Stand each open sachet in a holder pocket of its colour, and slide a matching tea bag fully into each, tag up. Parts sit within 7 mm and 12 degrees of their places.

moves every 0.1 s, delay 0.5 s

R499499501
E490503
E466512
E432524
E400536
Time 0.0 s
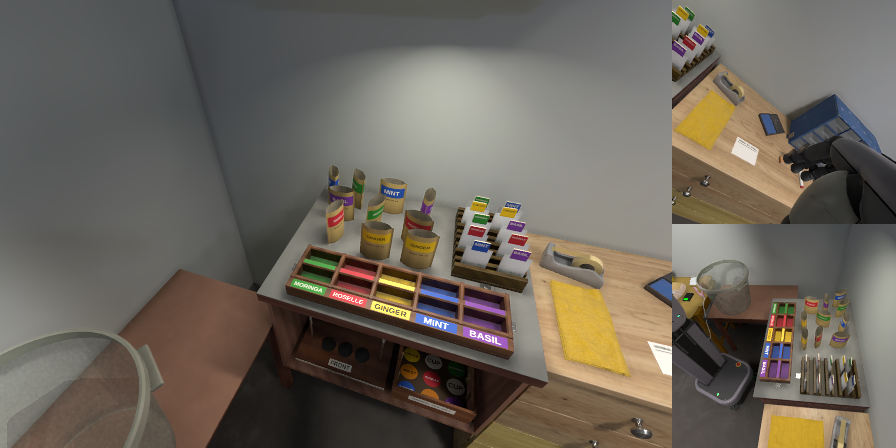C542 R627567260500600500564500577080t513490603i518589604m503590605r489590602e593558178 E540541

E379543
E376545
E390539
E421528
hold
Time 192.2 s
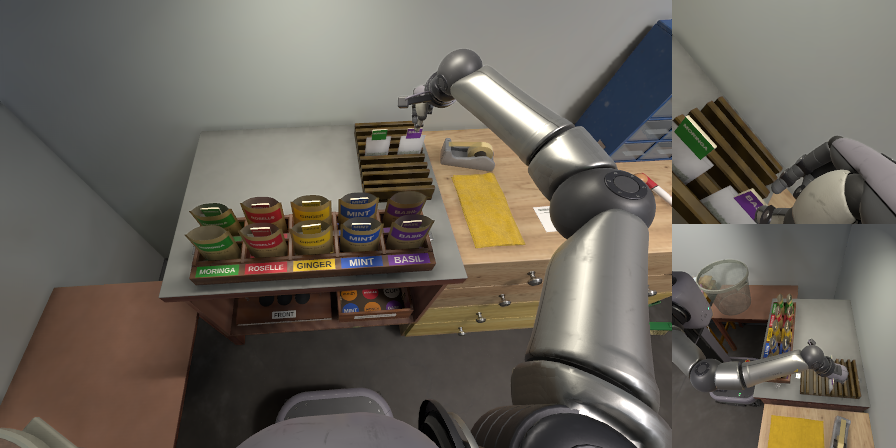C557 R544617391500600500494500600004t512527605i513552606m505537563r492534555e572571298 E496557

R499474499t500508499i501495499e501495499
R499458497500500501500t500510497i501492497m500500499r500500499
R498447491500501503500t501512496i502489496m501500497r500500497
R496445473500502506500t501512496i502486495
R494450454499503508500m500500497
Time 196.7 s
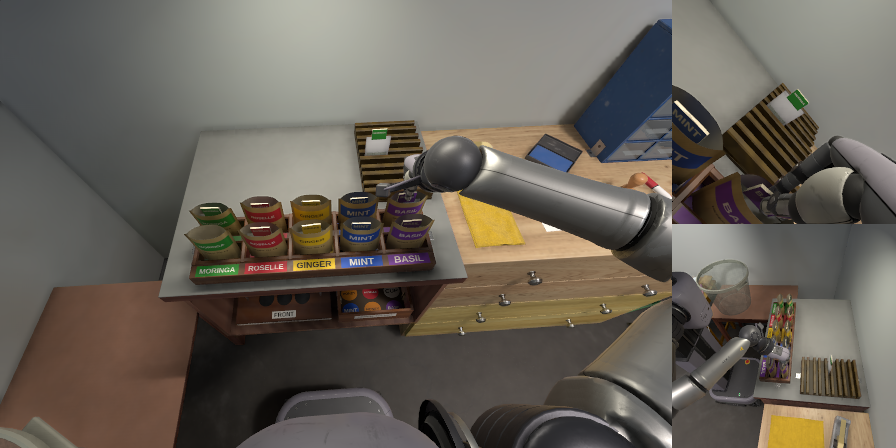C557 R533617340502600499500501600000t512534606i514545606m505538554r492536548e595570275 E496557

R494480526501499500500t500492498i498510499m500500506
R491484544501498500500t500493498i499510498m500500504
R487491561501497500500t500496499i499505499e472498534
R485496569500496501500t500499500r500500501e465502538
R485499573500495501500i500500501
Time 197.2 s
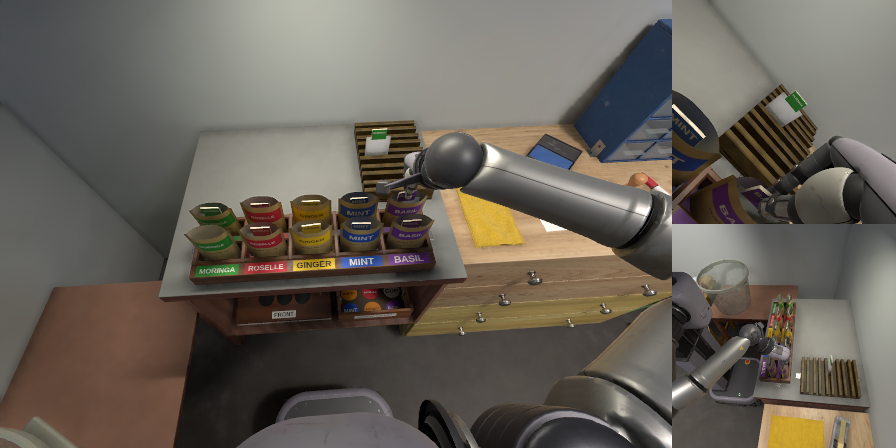C557 R533615341501600499500501600000t513532606i514545606m505536557r492534551e595570275 E496557

R485501572501495501500
R486502567502496501500
R488506559502497500500
R491512542e463510520
R494517526
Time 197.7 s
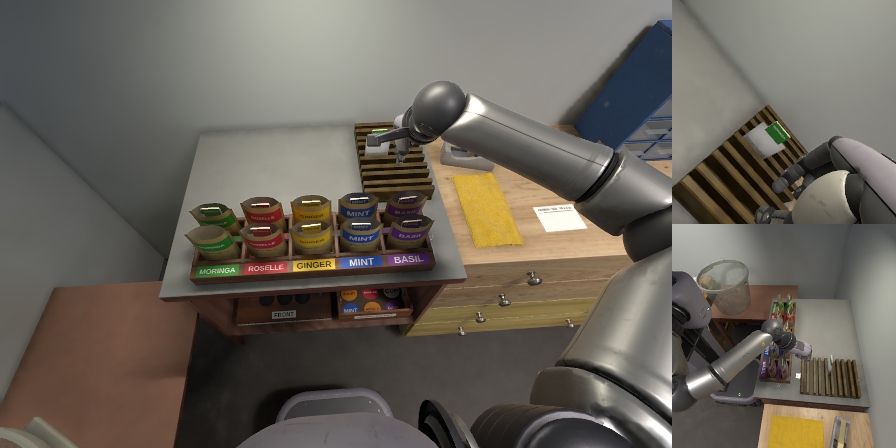C557 R528610363501600499496501600008t513525604i513554605m505536563r492534555e586568286 E496557

R497514512501500500500
hold
hold
hold
R499508498t500503500i500495500
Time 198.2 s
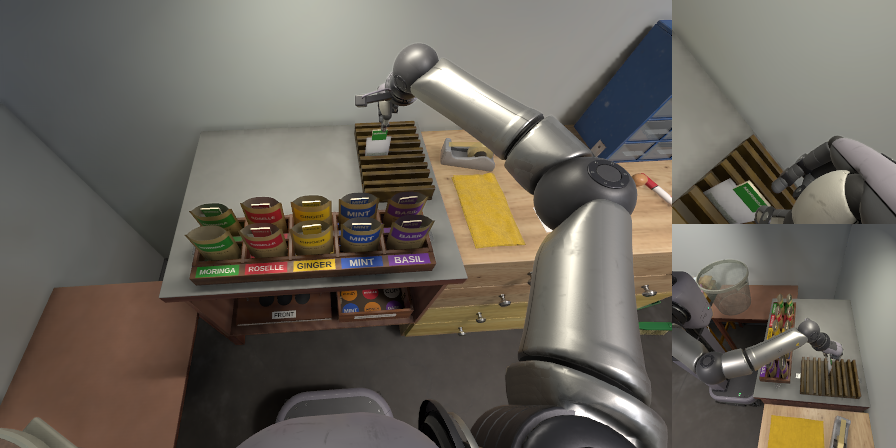C557 R524613388500600499491501600007t513525604i513554606m505536563r492534556e567569300 E496557

R499516498t500504500
R499515498i501494500
Rt500504500i501494500
Rt500504500i501494500
R499497498i501494499
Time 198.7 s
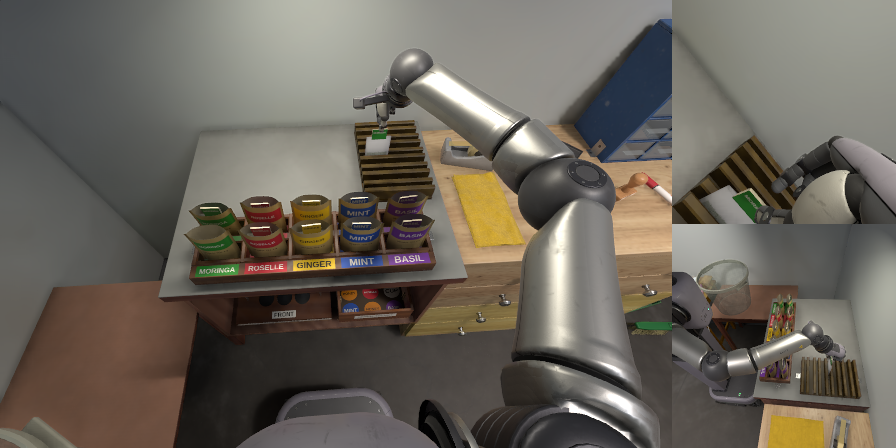C557 R523615390500600500491500600007t513525604i513554606m505536563r492534556e564571302 E496557

R499487498t500504500
R499474499t500504500i501494498
R497458497500500501500t500505500
R492448493t500506500e501481498
R477451479499501503500i500497499
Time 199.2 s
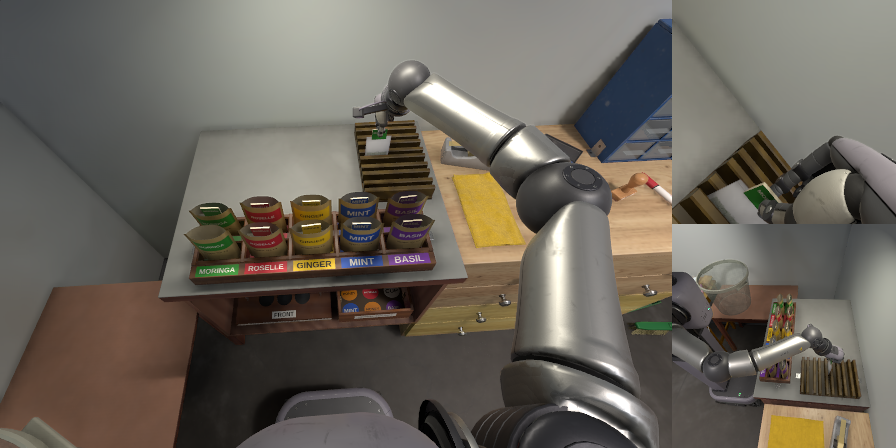C557 R523620390500600500491500600000t513531604i514546606m505536563r492534556e564572302 E496557

R461461466499501503500t501507498i501493498m500500499r500500499
R449472455499501504500t501511496i502489496m500500497r500500497
R444477451499502505500e501490498
R443480450499502506500i501489496m500500497
R443480450499502507500m500500497r500500498
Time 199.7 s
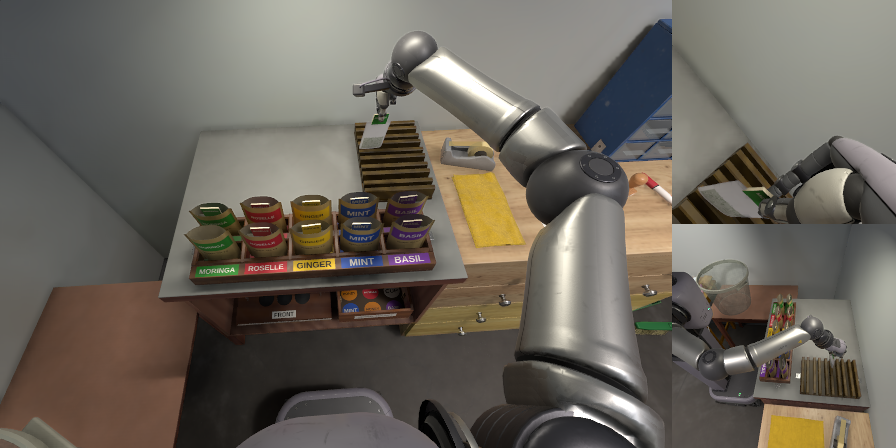C557 R522606389499600500491500600000t513532606i514545606m505536563r492534556e564567301 E496557

R444480450499502506500r500500498
R444480450499502506500m500500497r500500498e482489505
R443482450499502506500r500500498e478490506
R442485450499502507500m500500497r500501498e473492507
R442489450499502507500e469492507
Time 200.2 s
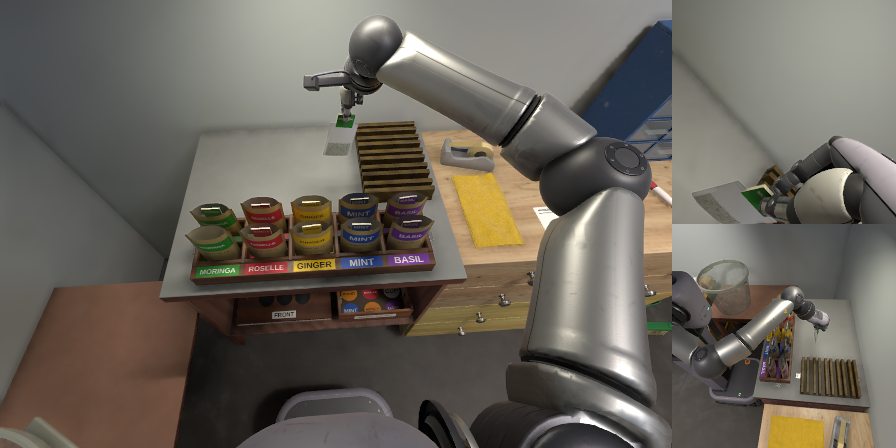C557 R500595370492600499494500600000t513533605i514545606m505536559r492534553e565562300 E496557

R442493449499502507500m500501498
R442498449499501506500r500501499
R443500449499501505500e459492504
R446501453499501504500e456495503
R452501457499501504500e458497501
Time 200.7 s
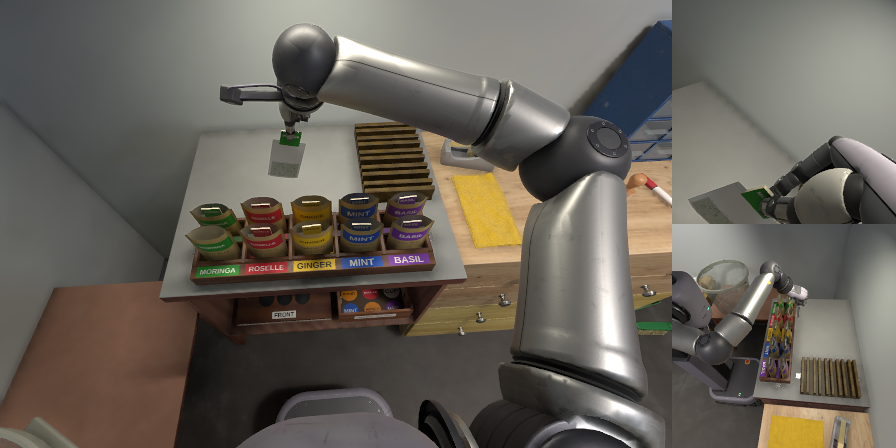C557 R476587349482598499497501600000t512533605i514544606m505537555r492534550e557557302 E496557

R462502466
R472503475
R484502486
hold
R498500498
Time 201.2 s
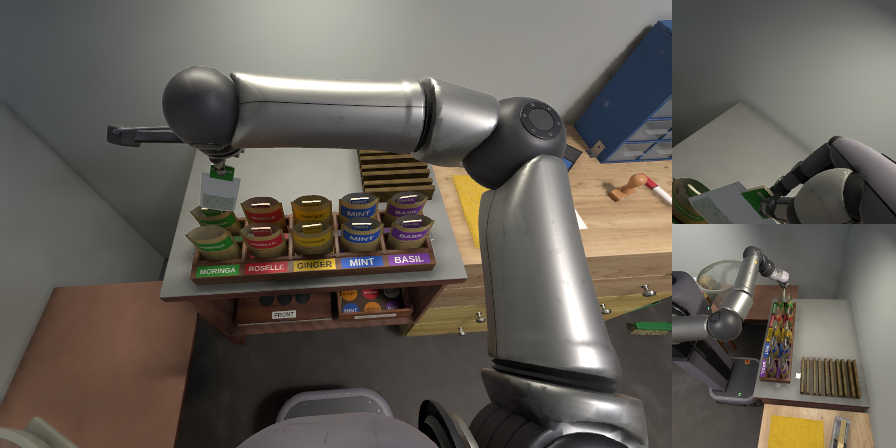C557 R452587328474597498499502600000t512533605i514544606m505538554r492535549e541554305 E496557

hold
hold
hold
hold
R501500500
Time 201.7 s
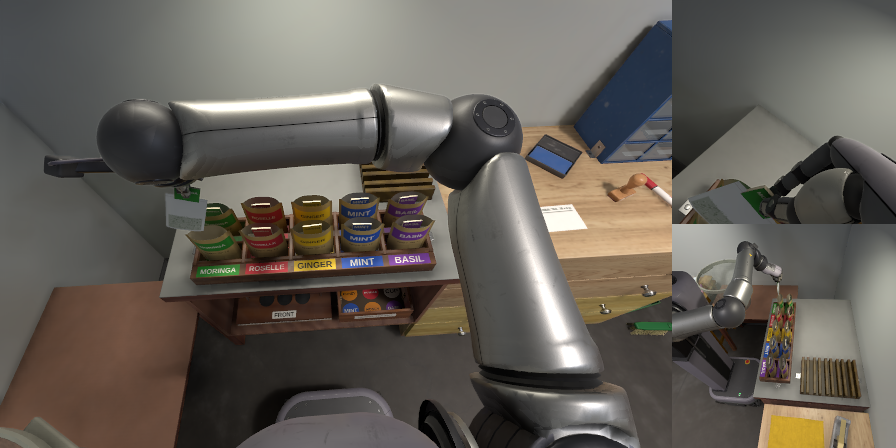C557 R443588320473596497500503600000t512533605i514544606m505538554r492535548e531552304 E496557

hold
hold
hold
hold
R497500501501500493500
R496502502502500488500
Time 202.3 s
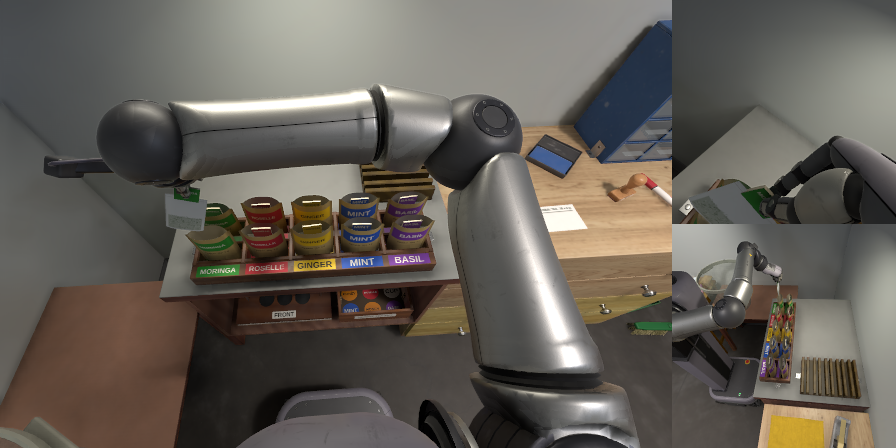C557 R443588320473596497499503600000t512533605i514544606m505538554r492535548e530552304 E496557

R498507502502500488500
R501511500
R506513500501500497500e501506502
R508512500501500498500e504507503
R505511500501500496500
R500512499501500493500
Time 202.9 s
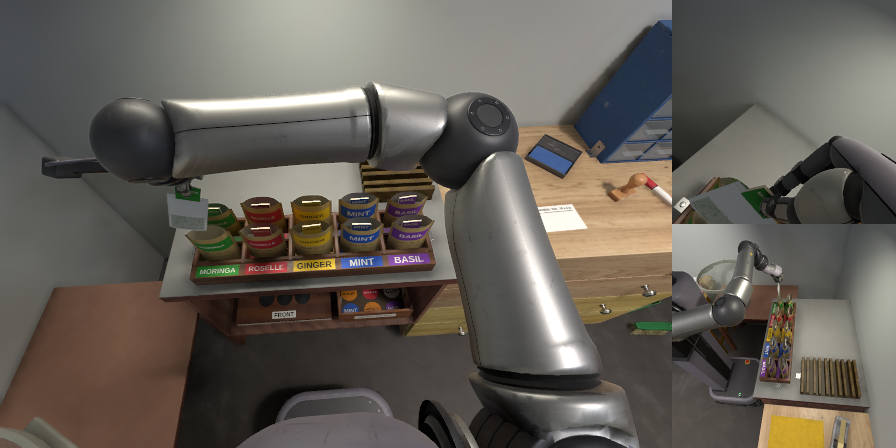C557 R442588321478598498499502600000t512533605i514544606m505538554r492535548e528551304 E496557

R493516498501500490500
R488523498501500487500
R485531498501501486500
R484538499501501486500e463514492
R486540499501501488500e468519493
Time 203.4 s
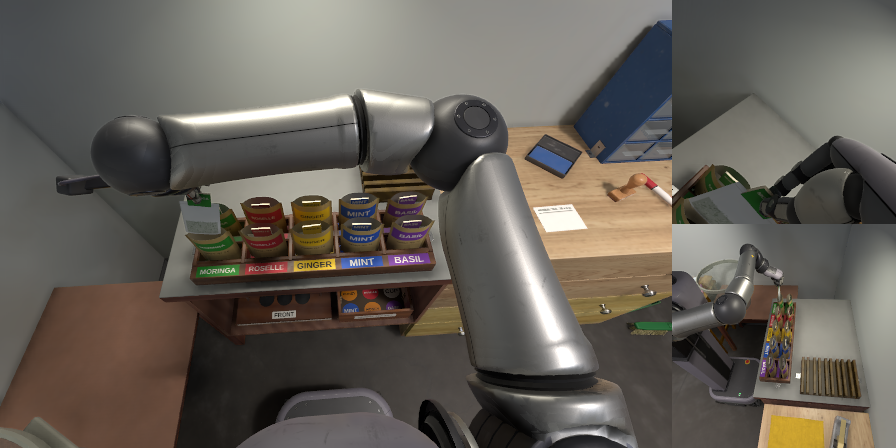C557 R444593321486599500500500600000t512533605i514544606m505538554r492535548e527552304 E496557

R490539499501501491500e476521495
R495531499
R498522499
R500511499
hold
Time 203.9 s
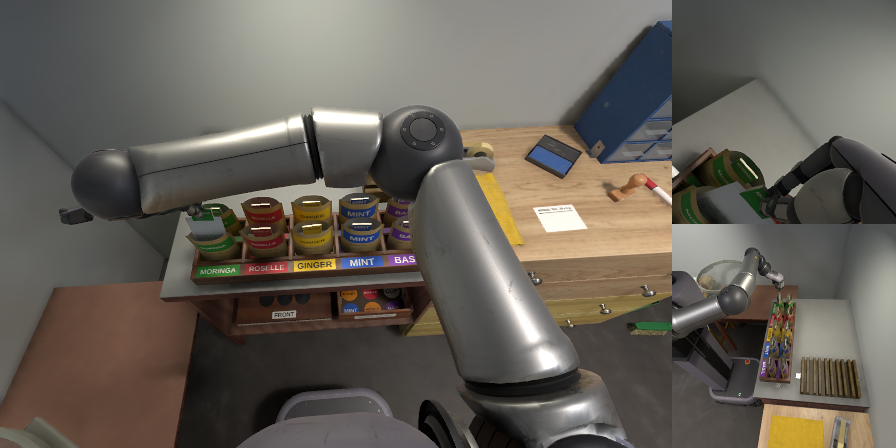C557 R441604321504600501500499600000t512533605i514544606m505538554r492535548e515554302 E496557

R500501499
hold
hold
R500498499t501509497i502491497m500500501
R500496499t500502498i500498499m500499504r500499503
